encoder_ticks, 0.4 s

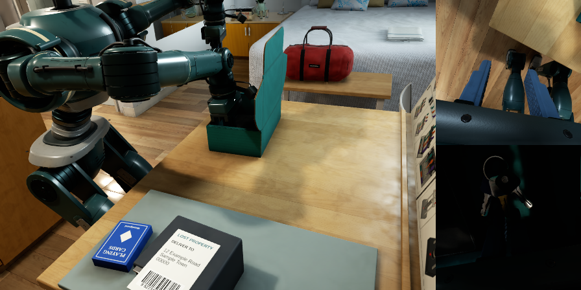R joints 97 23 -105 101 -93 76 -90, 451 -54 17, 11 -1 -99, -20 -98 -1, 7. L joints 111 61 -98 122 -75 94 -119, 369 236 136, 0 0 -100, -1 -100 0, 44. Torso joints 346. Base. Camera 588 -812 450, -20 84 -51, 98 18 -8
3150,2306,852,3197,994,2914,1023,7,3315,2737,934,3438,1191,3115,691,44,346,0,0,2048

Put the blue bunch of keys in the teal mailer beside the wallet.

3150,2307,852,3197,993,2914,1023,22,3315,2737,934,3438,1191,3115,691,44,346,0,0,2048
